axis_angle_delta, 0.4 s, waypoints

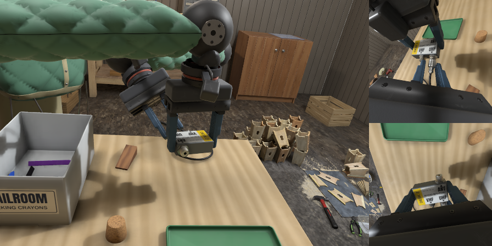R 914 -44 108, 4 -2 -100, -45 -89 0, 75. L 847 -36 106, 82 0 -57, -38 -76 -54, 25. Camera 1194 -401 372, -58 68 -44, 72 69 10

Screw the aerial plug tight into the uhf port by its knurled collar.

right position: 0.0 0.0 0.1; rotation: -0.50 -0.08 0.86 0.1; gripper: 6.2
left position: -0.1 0.0 0.0; rotation: -0.89 0.45 -0.01 53.9
